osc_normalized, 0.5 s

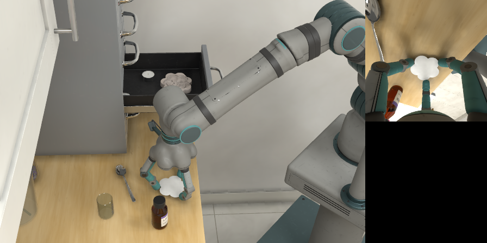R 335 504 18, -1 -1 -100, -70 -72 2, 71, tips 0 -46 178, 39 22 179, -39 22 178. Camera -288 1202 1092, 48 -57 -67, -75 -66 2

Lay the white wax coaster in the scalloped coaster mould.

[-0.236, -0.226, 0.000, 0.004, -0.004, -0.042, 0.40, 0.000, 0.000, 0.000, 0.000, 0.000, 0.000, 0.008, -0.010, -0.002]
